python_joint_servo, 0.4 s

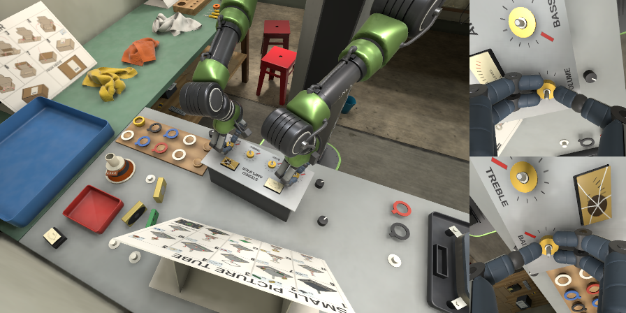R joints -13 18 56 17 -110 25, 480 -97 118, 1 1 -100, 98 -20 1, 12, tips 0 -15 128, 12 14 130, -12 13 130. L joints -17 19 55 -4 -113 -5, 481 113 120, 1 1 -100, -93 38 -1, 12, tips 0 15 128, 12 -13 130, -12 -15 130. Torso joints 834. Base. Camera 854 176 703, -48 -33 -81, -53 85 -4
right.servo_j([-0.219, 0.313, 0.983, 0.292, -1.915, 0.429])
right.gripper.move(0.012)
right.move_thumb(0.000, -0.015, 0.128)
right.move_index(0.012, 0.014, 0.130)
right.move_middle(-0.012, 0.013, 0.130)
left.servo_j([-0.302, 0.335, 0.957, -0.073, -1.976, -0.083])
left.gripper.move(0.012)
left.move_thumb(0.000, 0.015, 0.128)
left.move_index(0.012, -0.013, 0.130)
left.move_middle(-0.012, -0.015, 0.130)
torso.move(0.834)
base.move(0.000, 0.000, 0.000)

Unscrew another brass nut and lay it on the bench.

right.servo_j([-0.366, 0.314, 0.979, -0.303, -1.910, -0.472])
right.gripper.move(0.000)
right.move_thumb(0.000, -0.009, 0.125)
right.move_index(0.012, 0.009, 0.128)
right.move_middle(-0.012, 0.010, 0.128)
left.servo_j([-0.159, 0.251, 1.081, 0.498, -1.810, 0.820])
left.gripper.move(0.000)
left.move_thumb(0.000, 0.010, 0.126)
left.move_index(0.012, -0.009, 0.128)
left.move_middle(-0.012, -0.009, 0.128)
